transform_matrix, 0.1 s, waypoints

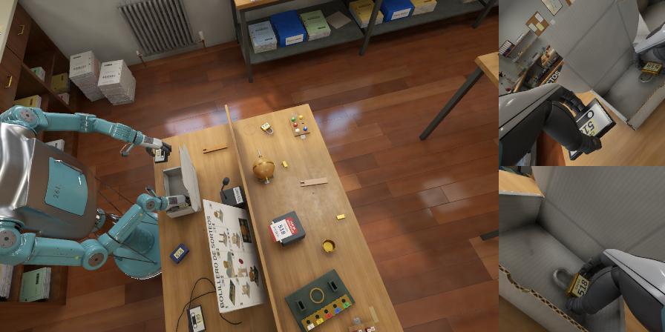R 477 -58 19, 0 9 -100, 100 -2 0, 50, tips 15 16 125, 21 81 125, 4 82 125. L 441 181 152, 0 0 -100, -99 16 0, 58, tips 16 -7 125, 21 -80 125, 5 -81 125. Base. Camera 815 -608 1311, 3 46 -89, 97 -24 -10
right matrix: 0.022 1.000 0.002 0.477 0.996 -0.022 0.088 -0.058 0.088 0.000 -0.996 0.019; gripper: 0.050; thumb: 0.015 0.016 0.125; index: 0.021 0.081 0.125; middle: 0.004 0.082 0.125
left matrix: -0.160 -0.987 0.001 0.441 -0.987 0.160 0.002 0.181 -0.002 0.000 -1.000 0.152; gripper: 0.058; thumb: 0.016 -0.007 0.125; index: 0.021 -0.080 0.125; middle: 0.005 -0.081 0.125
base: 0.000 0.000 0.000

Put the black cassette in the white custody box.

right matrix: 0.022 1.000 0.002 0.477 0.996 -0.022 0.087 -0.058 0.087 0.000 -0.996 0.019; gripper: 0.087; thumb: 0.015 -0.004 0.124; index: 0.021 0.098 0.125; middle: 0.004 0.101 0.125
left matrix: -0.159 -0.987 0.002 0.442 -0.987 0.159 0.006 0.181 -0.006 -0.001 -1.000 0.152; gripper: 0.044; thumb: 0.017 -0.029 0.123; index: 0.020 -0.066 0.124; middle: 0.004 -0.074 0.124
